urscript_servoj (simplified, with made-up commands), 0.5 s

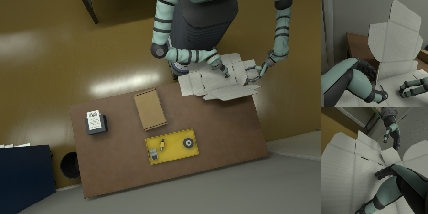R joints 49 32 -71 102 48 -62 48, 406 9 735, -2 -2 -100, 61 79 -3, 81, tips 13 -10 103, 18 89 104, 3 91 105. L joints 17 36 -19 92 101 -54 34, 468 151 785, -20 -85 -49, -98 12 18, 44, tips 13 -11 105, 17 -69 105, 3 -67 105. Torso joints 236. Base. Camera 706 -438 1975, -13 3 -99, 22 97 0
right: servoj([0.8632, 0.5618, -1.2377, 1.7830, 0.8374, -1.0756, 0.8326])
right: rq_move(0)
right: set_thumb([0.013, -0.010, 0.103])
right: set_index([0.018, 0.089, 0.104])
right: set_middle([0.003, 0.091, 0.105])
left: servoj([0.2951, 0.6367, -0.3320, 1.6013, 1.7559, -0.9450, 0.5920])
left: rq_move(115)
left: set_thumb([0.013, -0.011, 0.105])
left: set_index([0.017, -0.069, 0.105])
left: set_middle([0.003, -0.067, 0.105])
set_torso([0.236])
set_base([0.000, 0.000, 0.0000])

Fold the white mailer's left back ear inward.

right: servoj([0.8714, 0.5518, -1.2456, 1.7578, 0.8594, -1.0837, 0.8280])
right: set_thumb([0.013, -0.010, 0.104])
right: set_middle([0.001, 0.090, 0.107])
left: servoj([0.2288, 0.5291, -0.3857, 1.8146, 1.1680, -0.7981, 0.7205])
left: rq_move(120)
left: set_index([0.018, -0.065, 0.105])
